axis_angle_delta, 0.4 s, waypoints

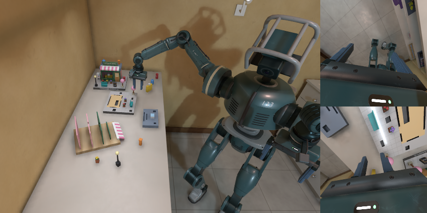R 165 -704 899, 0 -1 -100, 52 -85 1, 38. L 359 211 1110, 0 0 -100, 0 -100 0, 110. Base. Camera 943 166 1624, -61 -51 -60, -68 73 7

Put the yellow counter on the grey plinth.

right position: -13.6 -4.7 -0.8; rotation: 0.02 0.00 -1.00 19.5
left position: 0.0 0.0 0.0
base: 0.0 0.0 0.0
